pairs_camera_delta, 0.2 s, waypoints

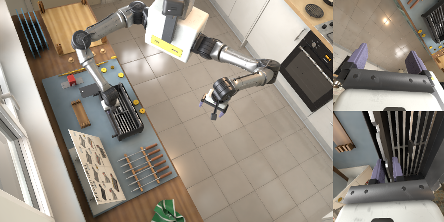R -343 -6 1650, -16 47 87, 87 -34 34, 22. L 213 -14 1266, -16 46 87, -88 -47 9, 94. Base. Camera 2454, 16 -46 -87

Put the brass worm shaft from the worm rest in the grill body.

R: position x=+1 y=-2 z=-4 | L: position x=+0 y=+0 z=+0 | base forward=+0 left=+0 turn_left=+0.0
